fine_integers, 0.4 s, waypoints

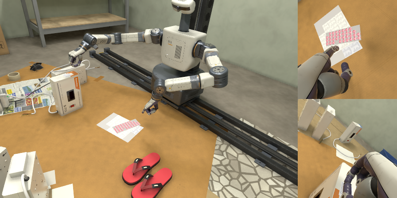R 701 -420 359, 27 0 -96, 96 0 27, 0, tips 17 39 106, 20 50 108, 7 45 63, -10 42 56, -22 41 51. L 527 190 194, -11 41 -90, -24 87 43, 0, tips 33 -78 95, 26 -143 97, 5 -40 64, -10 -38 59, -22 -38 55. Base. Camera 1329 776 962, -65 -53 -55, -67 74 7
70071,-42043,35891,20795,20743,2914,0,1721,3864,10621,1956,4966,10788,672,4537,6252,-997,4212,5615,-2169,4145,5134,52744,18992,19407,4005,-29859,-6724,0,3282,-7768,9494,2643,-14341,9693,511,-4011,6442,-1004,-3796,5866,-2221,-3754,5472,0,0,0

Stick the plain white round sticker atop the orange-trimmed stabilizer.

71569,-46572,32083,22002,20740,1586,0,1913,4668,10178,2091,4245,10305,672,4453,6307,-1043,4165,5664,-2102,4061,5199,52748,19003,19393,4006,-29859,-6717,18,3274,-7815,9409,2637,-14344,9687,517,-3932,6458,-1007,-3805,5854,-2202,-3755,5466,2,-1,-3
